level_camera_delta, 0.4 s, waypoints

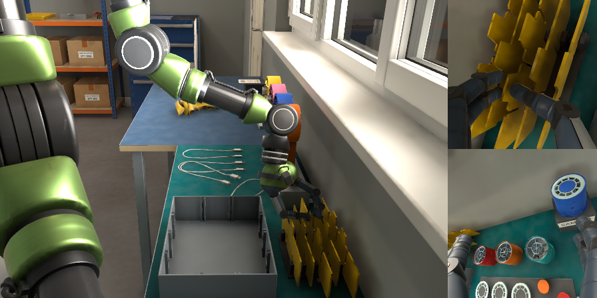R 128 392 259, 77 55 33, 8 43 -90, 126, tips 0 -75 146, 12 74 147, -12 74 147. L 190 513 785, 53 78 -33, -85 48 -23, 8, tips 0 -6 137, 12 -31 147, -12 -31 147. Base. Camera 592, 0 40 92, 100 -1 0

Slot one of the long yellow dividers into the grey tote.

R500500500i500500500m500500500 L500500500500500500492t500497498i500517496m500517496 B500500500
